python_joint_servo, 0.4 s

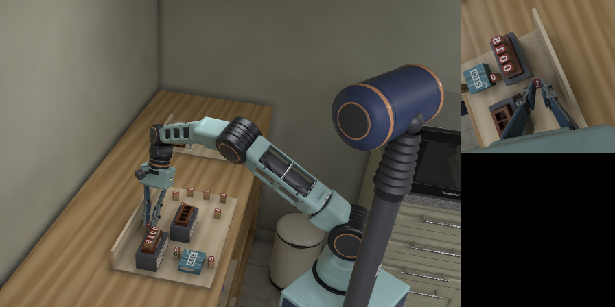R joints -25 57 -30 69 46 73 -128, 607 185 75, -14 31 -94, 91 42 0, 15. Torso joints 430. Camera -361 907 1091, 57 -63 -53, -71 -70 7
arm.servo_j([-0.438, 0.988, -0.519, 1.196, 0.795, 1.277, -2.236])
arm.gripper.move(0.015)
torso.move(0.430)

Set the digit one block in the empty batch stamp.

arm.servo_j([-0.555, 0.750, -0.671, 1.566, 0.918, 1.078, -1.852])
arm.gripper.move(0.008)
torso.move(0.431)
